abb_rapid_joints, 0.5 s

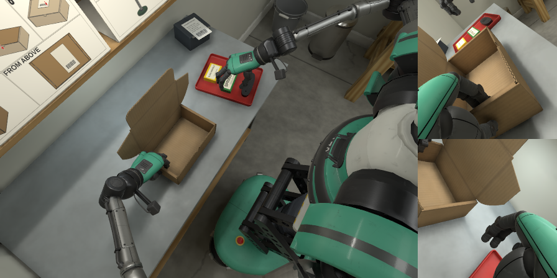R joints 86 78 -105 127 53 -32 30, 427 -186 138, 11 7 -99, 80 58 13, 55, tips 15 12 124, 24 81 125, 6 82 125, -10 40 66, -21 39 59. L joints 63 55 -84 82 127 -52 -86, 466 177 47, 2 -19 -98, -4 98 -19, 5, tips 15 -40 123, 24 -60 125, 6 -61 124, -10 -43 56, -22 -42 50. Torso joints 315. Base. Camera 227 320 814, 20 -38 -90, -83 -55 5
T_ROB_R: MoveAbsJ [85.6,77.8,-104.5,127.1,53.2,-32.2,30.0], vmax, fine, tool0;
T_ROB_R: g_MoveTo 55.0;
T_ROB_R: Set_thumb [14.7,11.5,124.1];
T_ROB_R: Set_index [23.9,81.5,125.4];
T_ROB_R: Set_middle [6.0,81.6,125.3];
T_ROB_R: Set_ring [-9.8,39.8,65.6];
T_ROB_R: Set_little [-21.5,38.5,59.3];
T_ROB_L: MoveAbsJ [62.7,54.7,-83.6,82.4,127.1,-52.2,-85.7], vmax, fine, tool0;
T_ROB_L: g_MoveTo 4.7;
T_ROB_L: Set_thumb [15.3,-40.5,123.4];
T_ROB_L: Set_index [23.7,-59.7,124.7];
T_ROB_L: Set_middle [6.2,-60.6,124.4];
T_ROB_L: Set_ring [-9.9,-43.1,55.6];
T_ROB_L: Set_little [-22.1,-42.0,50.4];
Set_torso [315.1];
Set_base [0.0,0.0,0.0];

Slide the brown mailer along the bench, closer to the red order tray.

T_ROB_R: MoveAbsJ [81.5,89.4,-102.3,135.9,34.2,-41.0,56.4], vmax, fine, tool0;
T_ROB_R: g_MoveTo 55.1;
T_ROB_R: Set_index [23.8,81.6,125.5];
T_ROB_R: Set_middle [5.9,81.6,125.2];
T_ROB_R: Set_ring [-9.9,39.6,65.4];
T_ROB_R: Set_little [-21.2,38.5,59.3];
T_ROB_L: g_MoveTo 0.0;
T_ROB_L: Set_thumb [17.0,-55.1,117.8];
T_ROB_L: Set_index [22.0,-50.1,121.1];
T_ROB_L: Set_middle [5.8,-53.1,121.1];
T_ROB_L: Set_ring [-10.0,-42.8,55.7];
T_ROB_L: Set_little [-21.7,-42.0,50.4];
